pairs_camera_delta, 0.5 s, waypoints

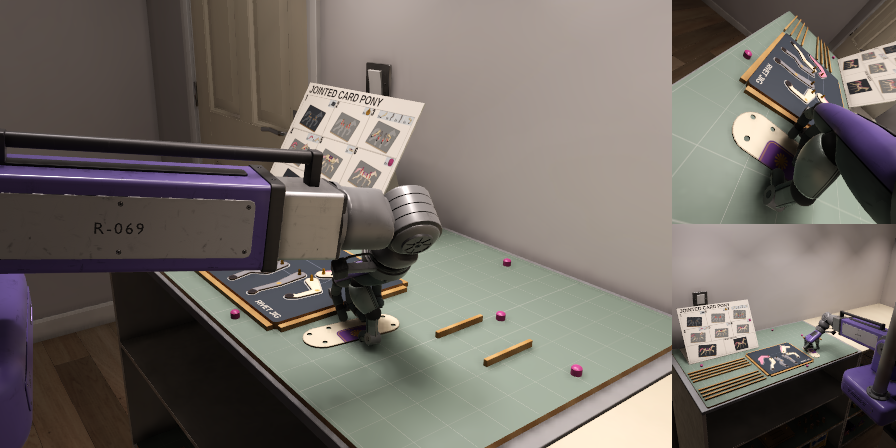R 26 156 907, 1 95 32, -45 -28 85, 25, tips 16 17 106, 16 79 105, 7 36 87, -8 32 78, -18 32 70. Base. Camera 452, 0 -94 -33

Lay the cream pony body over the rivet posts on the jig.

position x=+0 y=-3 z=-1 rotation rx=-0.1 ry=+0.0 rz=+0.0 grip=-17 thumb thumb_x=+1 thumb_y=+6 thumb_z=-1 index index_x=+1 index_y=-6 index_z=-1 middle middle_x=+0 middle_y=-4 middle_z=-8 ring ring_x=+0 ring_y=-2 ring_z=-7 little little_x=+2 little_y=-2 little_z=-8 | base forward=+0 left=+0 turn_left=+0.0
